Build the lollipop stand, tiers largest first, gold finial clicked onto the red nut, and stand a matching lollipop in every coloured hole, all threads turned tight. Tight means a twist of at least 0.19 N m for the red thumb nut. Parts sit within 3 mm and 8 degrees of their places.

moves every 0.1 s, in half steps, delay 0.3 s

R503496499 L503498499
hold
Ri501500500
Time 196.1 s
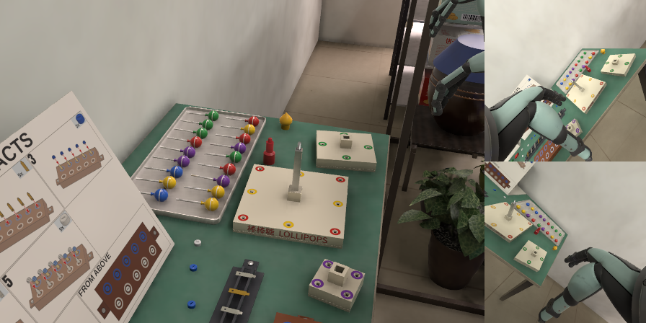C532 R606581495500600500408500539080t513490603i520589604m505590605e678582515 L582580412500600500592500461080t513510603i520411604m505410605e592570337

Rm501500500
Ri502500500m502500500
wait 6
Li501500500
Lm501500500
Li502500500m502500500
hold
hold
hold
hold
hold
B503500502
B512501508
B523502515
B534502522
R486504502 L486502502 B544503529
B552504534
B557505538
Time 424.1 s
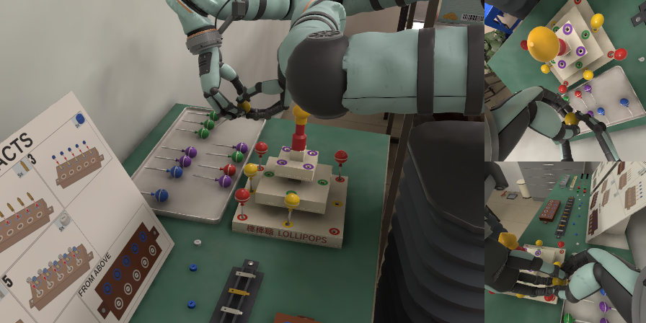C532 R502605464568573508462545420018t512524604i520553605m506555605e544569513 L504605464412546515452416474022t513479605i520445606m505444605e525555383

Rt500501500i500499500m500499500 L503498499t501488498i499502499m500501499
Rt500499500i500501500m500501500 Li500504499m500503499
Rt500499500i500502500m500502500 Lt500490497
R497488497t500499500i500502500m500502500 Lt500489497i499505498m500504498
R485476495t500498500i500503500m500502500 Lt501488497i499507498m499506498
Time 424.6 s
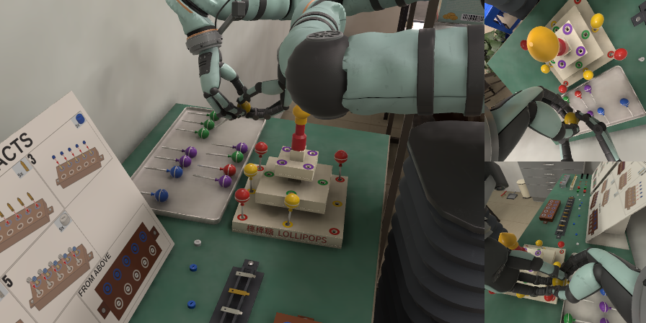C532 R502605464568573508462545420019t512522604i521554606m506555606e544569513 L504606464412546515452416474019t513477605i520446605m505446605e525555383

R473474501501502503500t500495500i500506500m500505500
R467490520502502510500t501496500 Lt501488497
R467512544503502519500 Li499507498
R471532564504504526500
R473546574506504531500 L507488499498504499500t501487496
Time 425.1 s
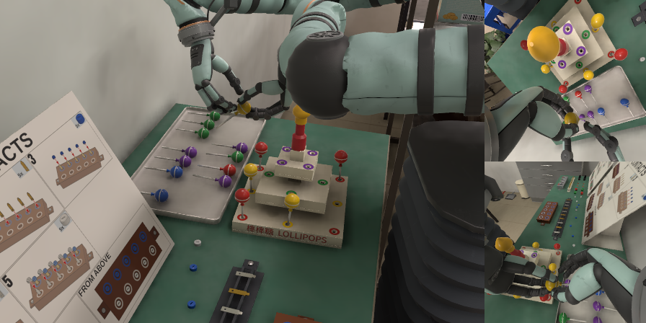C532 R496602466566575508459544420030t512518604i521560606m506561606e541566511 L504606464412546515452416474018t513477604i520446605m505446605e525555383

R476552577505504533500 L517468497495512496500t501486496
R477554575504504535500 L522452495491522491500i499507498
R477554575506504536500 L521448496487528490500
R477556575507504534500 L525454498484530491500
R478560573505506533500 L539468502483532490500
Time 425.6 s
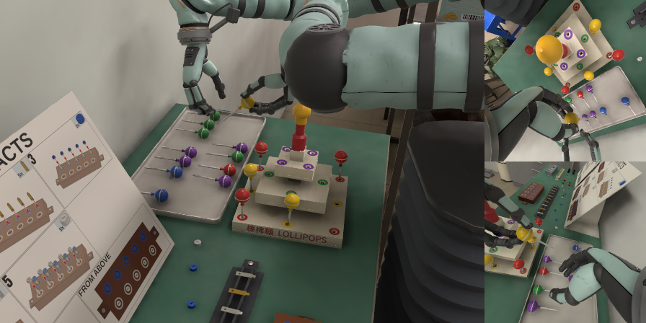C532 R488614484546588509447535423031t513517604i521561606m506562606e547571518 L507602464415548520448417480018t512477604i520446605m505446605e525553382

R481560566503504532500 L549480502483532488500
R486558551505502528500 L553488504483532488500
R491548529504502520500 L551492503485532489500
R498524510502502510500 L551494499485532489500
L551494494483532488500
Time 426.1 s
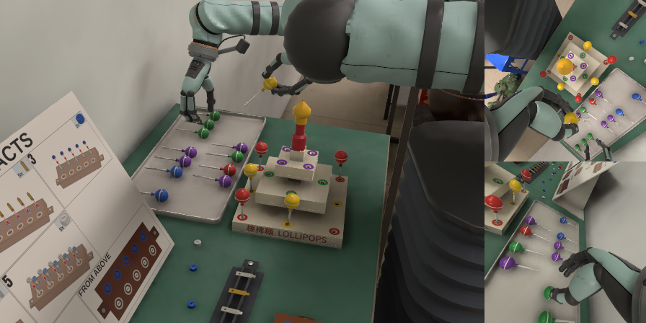C532 R481631504518598511435520427032t513517604i521561606m506562606e558581524 L517593465428560535439422509017t512477604i520446605m505446605e524545383

L551494488483534488500
L550496481485532489500
L545496472485532489500
L540496465483532490500
L534496458483532490500
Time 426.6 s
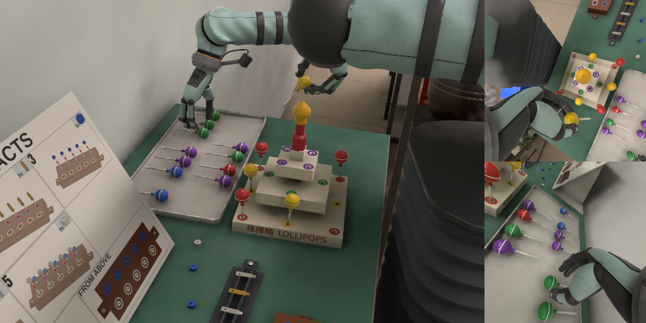C532 R480636507512598513433517428032t513517604i521561606m506562606e561584524 L532593464449573545439432541017t512477604i520446605m505446605e525542387

L528498453483532488500
L522500451483532488500
L520506452483532488500
L518514455483532488500
L516524459483532490500
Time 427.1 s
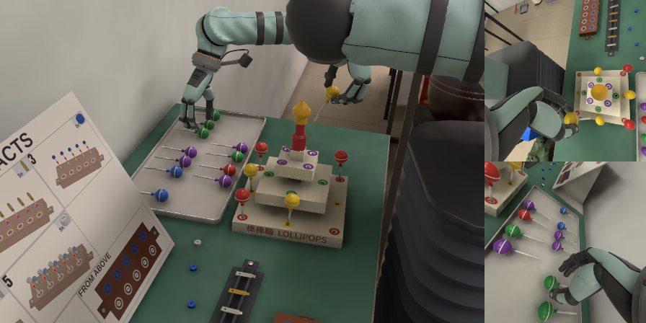C532 R480636507512598513433517428032t513517604i521561606m506562606e561584524 L542593454471584545450446568017t512477604i520446605m505446605e524540384

L513534466483532490500
L509542475483532488500
L506546483485532489500t503486496i498508498
L503550488484532491500
L501550494484532491500
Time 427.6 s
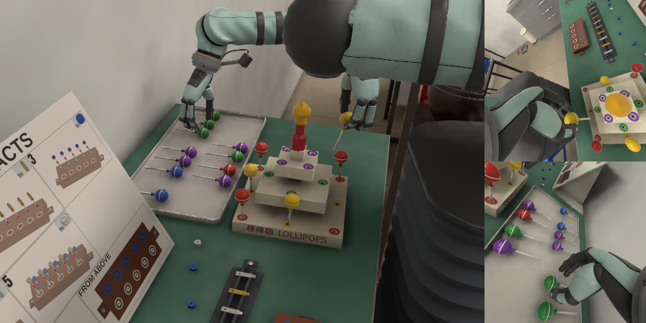C532 R480636507512598513433517428032t513517604i521561606m506562606e561584524 L546602442496594535472465589017t512477604i520446605m505446605e524544381

L501550498484530491500e513544525
L502548501488526492500
L502538501492518494500
L501520498496510498500
Lt501486496
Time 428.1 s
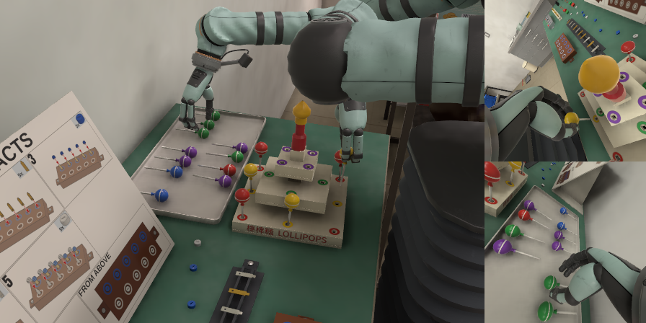C532 R480636507512598513433517428032t513517604i521561606m506562606e561585524 L547615441512597521495479598018t514477604i520446606m505446605e526552386

hold
hold
hold
hold
hold
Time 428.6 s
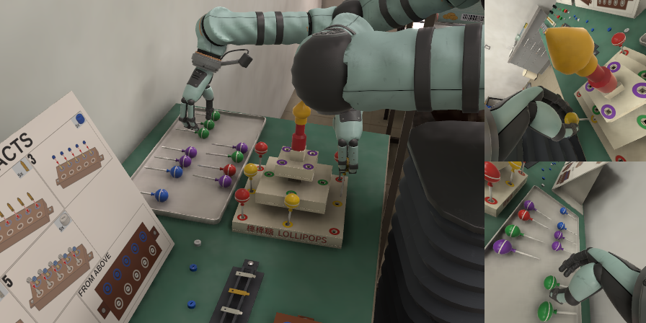C532 R480636507512598513433517428032t513517604i521561606m506562606e561585524 L547620441515597518502482598018t513477604i520446606m505446605e527557388

hold
R505510498500498500500 L501502498502500501500
R510522498500496500500 L499508497504500502500
R508524497 L499514497504500502500
R503520497t500503500i499496500m500496500 L501516498t500486496
R503512497t500506500i499494500m500494500 L501518498
R503504497i500494500m500494500 L501516498
